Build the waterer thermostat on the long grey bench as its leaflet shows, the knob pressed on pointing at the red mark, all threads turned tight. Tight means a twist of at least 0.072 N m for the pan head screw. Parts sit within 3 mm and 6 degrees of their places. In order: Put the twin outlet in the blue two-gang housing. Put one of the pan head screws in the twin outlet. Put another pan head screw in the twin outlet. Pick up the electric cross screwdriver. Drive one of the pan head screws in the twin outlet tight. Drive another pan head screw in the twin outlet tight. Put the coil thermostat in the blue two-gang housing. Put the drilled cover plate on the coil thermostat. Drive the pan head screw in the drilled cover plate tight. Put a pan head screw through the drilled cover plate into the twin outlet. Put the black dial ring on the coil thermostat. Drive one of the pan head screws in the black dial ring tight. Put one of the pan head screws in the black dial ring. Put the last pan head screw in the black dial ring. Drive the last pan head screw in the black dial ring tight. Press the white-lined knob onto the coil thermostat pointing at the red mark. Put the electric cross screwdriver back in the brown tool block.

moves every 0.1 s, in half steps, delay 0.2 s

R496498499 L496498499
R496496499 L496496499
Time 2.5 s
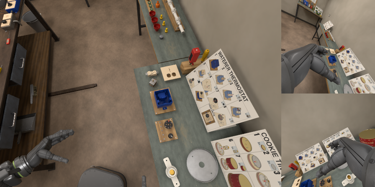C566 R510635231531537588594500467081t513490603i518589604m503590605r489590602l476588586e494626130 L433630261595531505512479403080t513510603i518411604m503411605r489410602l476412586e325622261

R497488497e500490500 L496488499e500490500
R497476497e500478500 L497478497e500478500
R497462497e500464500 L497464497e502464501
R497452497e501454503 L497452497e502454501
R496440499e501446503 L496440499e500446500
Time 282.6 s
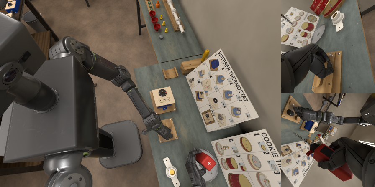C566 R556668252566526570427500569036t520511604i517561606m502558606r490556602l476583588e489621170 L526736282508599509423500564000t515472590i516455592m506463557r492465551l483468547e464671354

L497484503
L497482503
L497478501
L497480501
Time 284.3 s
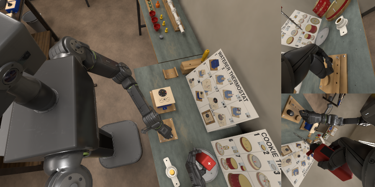C566 R556668252566526570427500569036t520511604i517561606m502558606r490556602l476583588e489621170 L526726283508599509423501564000t515472590i516455592m506463557r492465551l483468547e466670357

L499466561500492500500
L498468565500490500500
L500468567500490500500
L501468568500490500500
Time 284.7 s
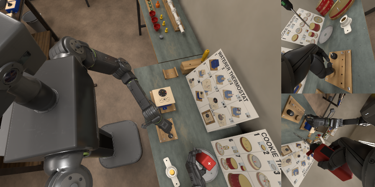C566 R556668252566526570427500569036t520511604i517561606m502558606r490556602l476583588e489621170 L526721290507599509421500562000t515472590i516455592m506463557r492465551l483468547e465668363

L501470570502490501500
L501470570502490501500
L499470569500490500500
L500468567500490500500
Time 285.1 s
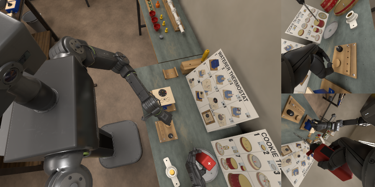C566 R556668252566526570427500569036t520511604i517561606m502558606r490556602l476583588e489621170 L527716301507599510418500557000t515472590i516455592m506463557r492465551l483468547e463666371

L500468567500490500500
L500470567500490500500
L500474567500490500500e487470546
L499478569500492500500
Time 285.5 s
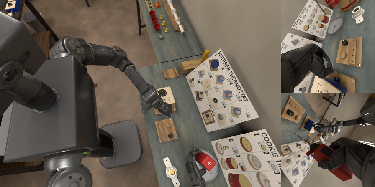C566 R556668252566526570427500569036t520511604i517561606m502558606r490556602l476583588e489621170 L527711311506599510415500553000t515472590i516455592m506463557r492465551l483468547e460662379

L501484570500492500500
L501490570500492500500
L499494569500492500500
L499496569502492501500
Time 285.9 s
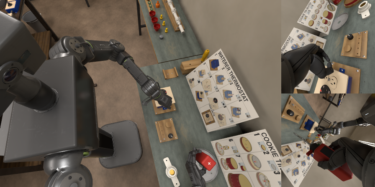C566 R556668252566526570427500569036t520511604i517561606m502558606r490556602l476583588e489621170 L528708322506599510413500548000t515472590i516455592m506463557r492465551l483468547e457658386

L499498569
L500498567500494500500
L500500567500494500500
L499504561500494500500
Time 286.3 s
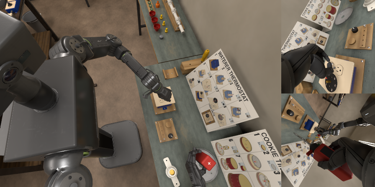C566 R556668252566526570427500569036t520511604i517561606m502558606r490556602l476583588e489621170 L528708331505599511411499545000t515472590i516455592m506463557r492465551l483468547e454654392

L499508550
L498514531500496500500
L498520518
L498522508
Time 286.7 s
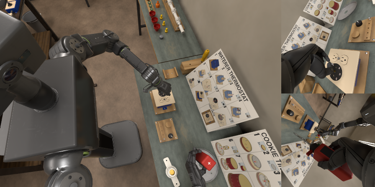C566 R556668252566526570427500569036t520511604i517561606m502558606r490556602l476583588e489621170 L528708342505599511409499543000t515472590i516455592m506463557r492465551l483468547e450650396

L497520501
L497516501
hold
L497504501501500498500
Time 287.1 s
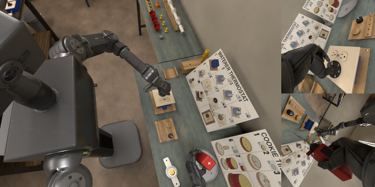C566 R556668252566526570427500569036t520511604i517561606m502558606r490556602l476583588e489621170 L528712343504599511409499542000t515472590i516455592m506463557r492465551l483468547e450651396

hold
hold
hold
hold
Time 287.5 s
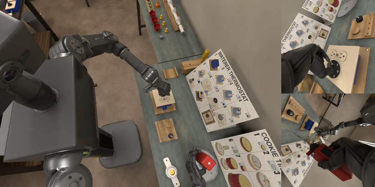C566 R556668252566526570427500569036t520511604i517561606m502558606r490556602l476583588e489621170 L528713343505599511409500542000t515472590i516455592m506463557r492465551l483468547e449651396

L496504501
L496508499
L496510499
L498510499
L497508501
hold
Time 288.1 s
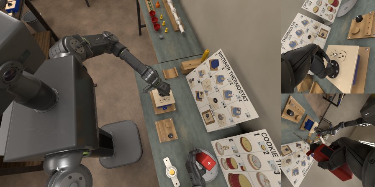C566 R556668252566526570427500569036t520511604i517561606m502558606r490556602l476583588e489621170 L528714343505599511409500542000t515472590i516455592m506463557r492465551l483468547e449652395

hold
hold
hold
L498500499
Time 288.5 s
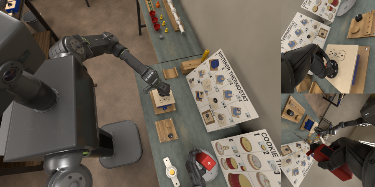C566 R556668252566526570427500569036t520511604i517561606m502558606r490556602l476583588e489621170 L528715343505599511409500542000t515472590i516455592m506463557r492465551l483468547e449652395

L498504499
hold
hold
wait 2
L497500501
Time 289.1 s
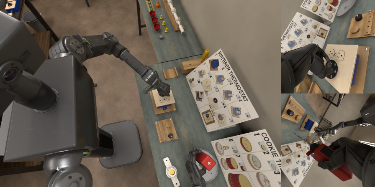C566 R556668252566526570427500569036t520511604i517561606m502558606r490556602l476583588e489621170 L528716343505599511409500542000t515472590i516455592m506463557r492465551l483468547e449653395

L497502503
hold
L497502501
hold
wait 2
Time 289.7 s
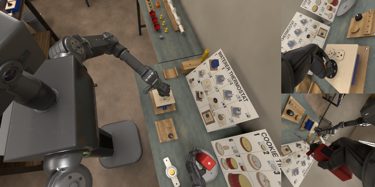C566 R556668252566526570427500569036t520511604i517561606m502558606r490556602l476583588e489621170 L528716343505599511409500542000t515472590i516455592m506463557r492465551l483468547e449653395

hold
Lt500499499i500501499
Lt500501500i500501500
Li500499500
Lt500502500i500498500
Lt500503500i500497500
Lt500507501i499490500m500500502r500500502l500500501
Lt500505500m500500504r500501502
Lt500502500m500500504r500501503
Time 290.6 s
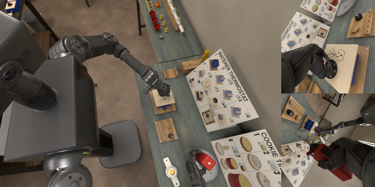C566 R556668252566526570427500569036t520511604i517561606m502558606r490556602l476583588e489621170 L528716343505599511409500542002t515473590i516453592m506463557r492465551l483468547e449653395

Lm500500503l500500501
Lt500499500m500500502r500500502
L497496501l500500501
L497492501
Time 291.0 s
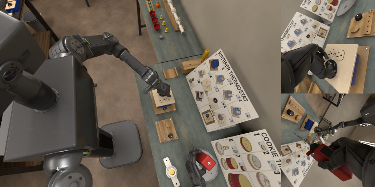C566 R556668252566526570427500569036t520511604i517561606m502558606r490556602l476583588e489621170 L528716343505599511409500542010t514477591i515444592m505464561r492466554l482468549e449653395

L497486501
L497478501
L497468501
L497458501
L497458501
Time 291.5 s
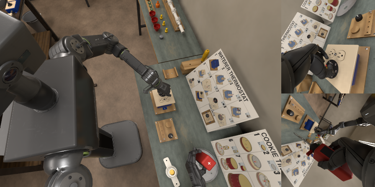C566 R556668252566526570427500569036t520511604i517561606m502558606r490556602l476583588e489621170 L528715343505599511409500542010t514477591i515444592m505464562r492466555l482468550e449652395

L496464501
L496474501
hold
hold
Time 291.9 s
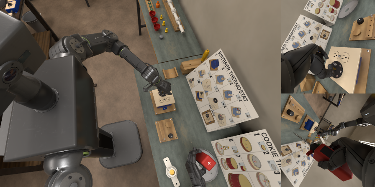C566 R556668252566526570427500569036t520511604i517561606m502558606r490556602l476583588e489621170 L528709343505599511409500542010t514477591i515444592m505464562r492466555l482468550e449650397

hold
hold
hold
L498498487496500499500
L497498470493500496500
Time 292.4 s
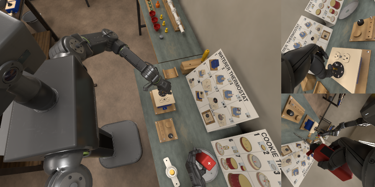C566 R556668252566526570427500569036t520511604i517561606m502558606r490556602l476583588e489621170 L528707343505599511409500542010t514477591i515444592m505464562r492466555l482468550e449649397

L496500440487500494500e509524478
L495500412484500491500e511536466
L493500391481500488500
L493500378477502486500
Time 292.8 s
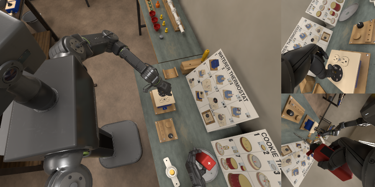C566 R556668252566526570427500569036t520511604i517561606m502558606r490556602l476583588e489621170 L528707340506599509409502542010t514477591i515444592m505464562r492466555l482468550e450651396

L493500372477502486500
L493504372477502486500
L494516376488500492500
L495530383499500497500
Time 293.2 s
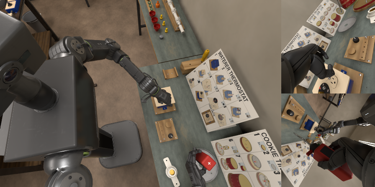C566 R556668252566526570427500569036t520511604i517561606m502558606r490556602l476583588e489621170 L528707323512599499410511541010t514477591i515444592m505464562r492466555l482468550e451659388

L496544387509500505500
L497556390516498509500e542538389
L497560392519498512500
L498562394522498511500
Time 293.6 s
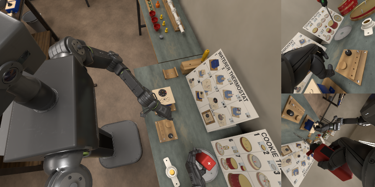C566 R556668252566526570427500569036t520511604i517561606m502558606r490556602l476583588e489621170 L528711301515599494410516541010t514477591i515444592m505464562r492466555l482468550e453669373

L498560401522500511500
L496558413520500511500
L497550438
L496540467
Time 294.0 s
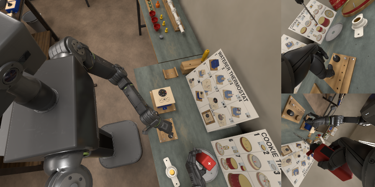C566 R556668252566526570427500569036t520511604i517561606m502558606r490556602l476583588e489621170 L528722284508600505409505541010t514477591i515444592m505464562r492466555l482468550e460673354

L495528488
L496518499
L497510501
hold
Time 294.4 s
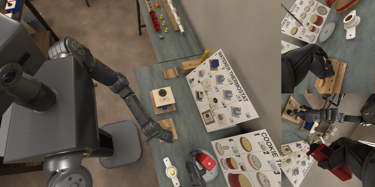C566 R556668252566526570427500569036t520511604i517561606m502558606r490556602l476583588e489621170 L527729276505599511409500541010t514477591i515444592m505464562r492466555l482468550e462674344

hold
hold
hold
hold
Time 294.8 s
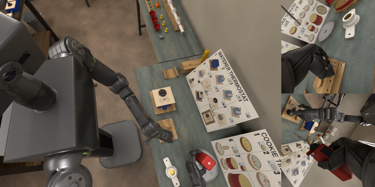C566 R556668252566526570427500569036t520511604i517561606m502558606r490556602l476583588e489621170 L527731276505599510409500541010t514477591i515444592m505464562r492466555l482468550e462674343

L497502501
L497508501
L497514501
L497520501502500501500
L497520501
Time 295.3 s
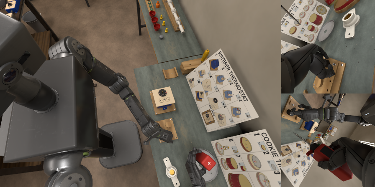C566 R556668252566526570427500569036t520511604i517561606m502558606r490556602l476583588e489621170 L527731276505599510409500541010t514477591i515444592m505464562r492466555l482468550e462674343

L496518501
L495516503
L497512503
hold
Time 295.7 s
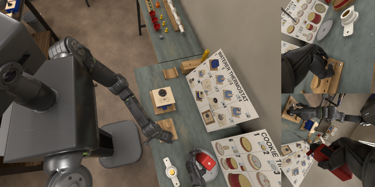C566 R556668252566526570427500569036t520511604i517561606m502558606r490556602l476583588e489621170 L527734276505599511409500541010t514477591i515444592m505464562r492466555l482468550e462674342

hold
L497500501
hold
hold
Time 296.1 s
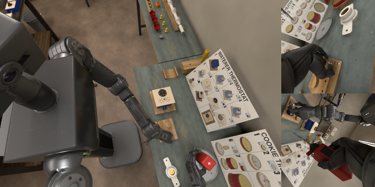C566 R556668252566526570427500569036t520511604i517561606m502558606r490556602l476583588e489621170 L527736276505599511409500541010t514477591i515444592m505464562r492466555l482468550e461674342

Lt500495500i500506500
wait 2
Li501506500
Lt500499500i501506500
Lt500499500i501506499
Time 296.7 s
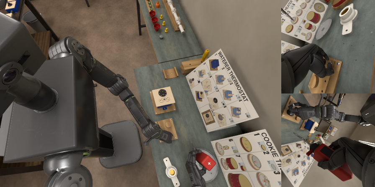C566 R556668252566526570427500569036t520511604i517561606m502558606r490556602l476583588e489621170 L527736276505599511409500541004t514473591i515450592m506464562r492466555l482468550e461674341

Lt500497500i501505499
Lt500499499i500502499l500499500
Lt501496497i501504497m500500498r500500498l500499499
Lm500500497l501500498
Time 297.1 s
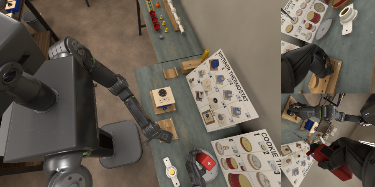C566 R556668252566526570427500569036t520511604i517561606m502558606r490556602l476583588e489621170 L527736276505599511409500541001t514472591i516455592m506464562r492466555l482468550e461674341

Lt501494498i501505498r500500497l501500498
Lt500495498m500500497l501500498
Lt500496499i500503499m500500497r500500498l500500498
Lr500499498
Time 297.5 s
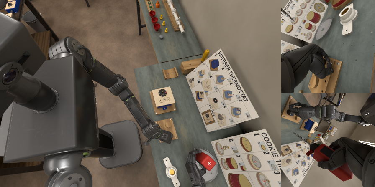C566 R556668252566526570427500569036t520511604i517561606m502558606r490556602l476583588e489621170 L527736276505599511409500541000t515472590i516455592m506463559r492466553l483467548e461674341

Ll500499499
hold
hold
hold
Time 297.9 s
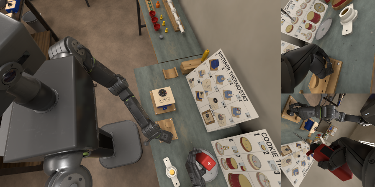C566 R556668252566526570427500569036t520511604i517561606m502558606r490556602l476583588e489621170 L527736276505599511409500541000t514472591i516455592m506463557r492466551l482467546e461674341

hold
hold
Lm500500501l500501501
hold
hold
hold
Ll501500501
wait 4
L497496501
L497494501
L497490501
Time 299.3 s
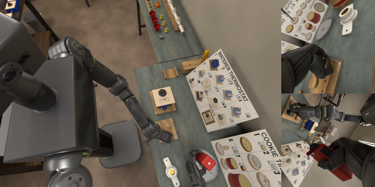C566 R556668252566526570427500569036t520511604i517561606m502558606r490556602l476583588e489621170 L527736276505599511409500541000t514472591i516455592m506463557r492465551l483467547e461674341

L497488501
L497486501
L497484501
L497480501
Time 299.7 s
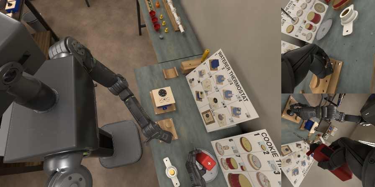C566 R556668252566526570427500569036t520511604i517561606m502558606r490556602l476583588e489621170 L527735276505599511409499541000t514472591i516455592m506463557r492465551l483467547e461674342

L497478501
L497480501e508496509
L497480501
hold
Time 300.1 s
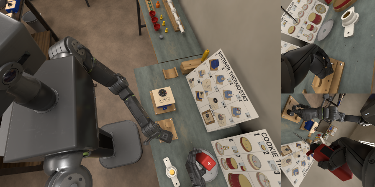C566 R556668252566526570427500569036t520511604i517561606m502558606r490556602l476583588e489621170 L527732276505599511409500541000t514472591i516455592m506463557r492465551l483467547e461674343

hold
hold
hold
hold
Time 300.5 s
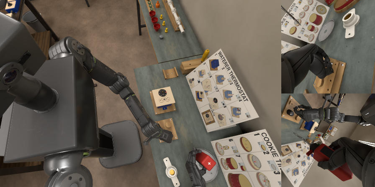C566 R556668252566526570427500569036t520511604i517561606m502558606r490556602l476583588e489621170 L527730276505599511409500541000t514472591i516455592m506463557r492465551l483467547e462674344

L497494501
L497486501
L497476503
L498468508
L497464522
L497464541
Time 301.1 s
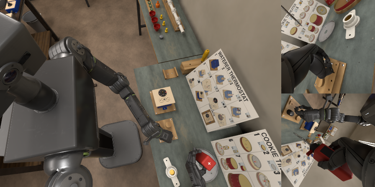C566 R556668252566526570427500569036t520511604i517561606m502558606r490556602l476583588e489621170 L527728276505599511409500541000t514472591i516455592m506463557r492465551l483467547e462674344

L496468558
L497472568
L498474573
L497474575
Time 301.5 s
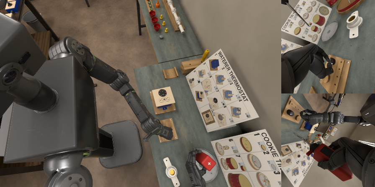C566 R556668252566526570427500569036t520511604i517561606m502558606r490556602l476583588e489621170 L527724280505599511409500541000t514472591i516455592m506463557r492465551l483467547e462673349

L497474575e493482567
L497474575
L496474577
L496474577
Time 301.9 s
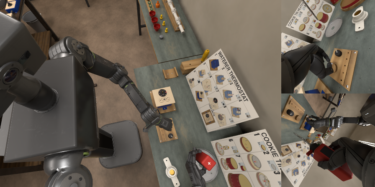C566 R556668252566526570427500569036t520511604i517561606m502558606r490556602l476583588e489621170 L527719291505599511409500541000t514472591i516455592m506463557r492465551l483467547e460672360

L496474577
L497474575
L497474575
L497474575
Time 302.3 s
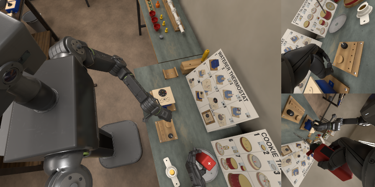C566 R556668252566526570427500569036t520511604i517561606m502558606r490556602l476583588e489621170 L527715305505599511409500541000t514472591i516455592m506463557r492465551l483467547e458668370

L497474575
L497474575
L497478575
L496482577
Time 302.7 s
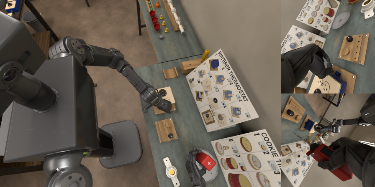C566 R556668252566526570427500569036t520511604i517561606m502558606r490556602l476583588e489621170 L527711316505599511409500541000t514472591i516455592m506463557r492465551l483467547e455664379

L497488575
L497492575e480462550
L497496575e481462546
L497496575e480462544
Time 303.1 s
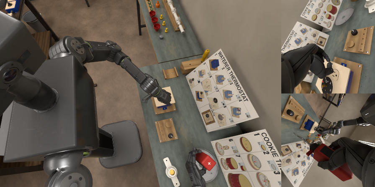C566 R556668252566526570427500569036t520511604i517561606m502558606r490556602l476583588e489621170 L527708328505599511409500541000t514472591i516455592m506463557r492465551l483467547e452659388

L498498573e479464539
L496498572
L496502566
L496506560
